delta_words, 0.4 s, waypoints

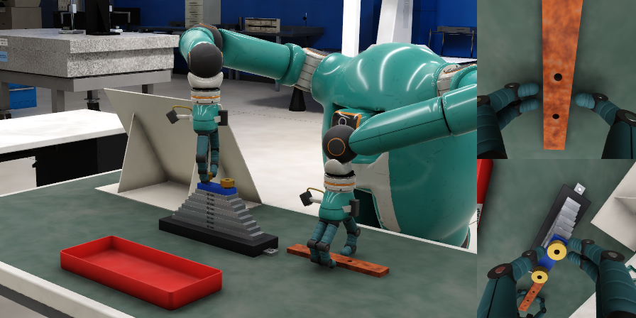R -65 359 1518, 1 100 1, 14 -1 99, 32, tips 0 -25 145, 12 24 146, -12 24 147. L 193 500 1362, -1 100 -1, 64 1 77, 47, tips 0 33 129, 12 -31 131, -12 -31 130. Base. Camera 499, 0 21 98, 100 -1 0

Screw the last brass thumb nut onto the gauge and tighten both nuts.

R right 2 ccw 55 close 1t500500500i500500500m500500500 L down 1 open 1t500500500i500499499m500500499 B500500500
